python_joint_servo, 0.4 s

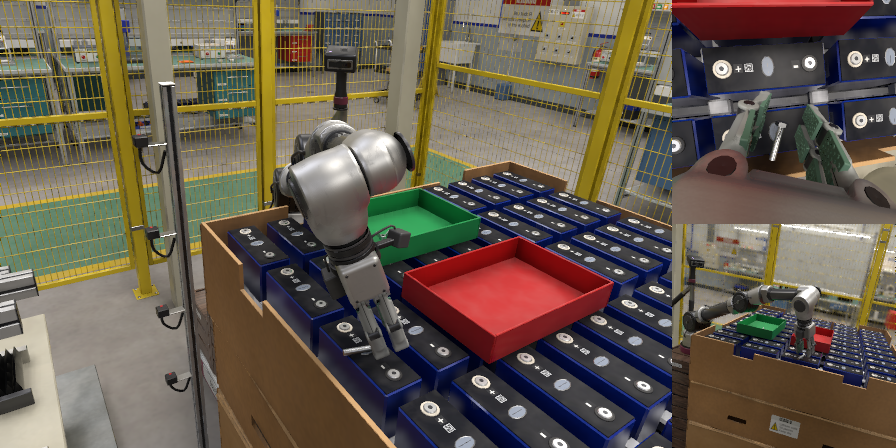R joints 21 56 23 22 100 -85, 965 -315 237, 13 35 -93, 93 -36 0, 44. Camera 1410 -701 678, -76 50 -42, 54 84 4
arm.servo_j([0.359, 0.972, 0.401, 0.391, 1.750, -1.482])
arm.gripper.move(0.044)

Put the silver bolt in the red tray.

arm.servo_j([0.353, 0.956, 0.457, 0.387, 1.707, -1.492])
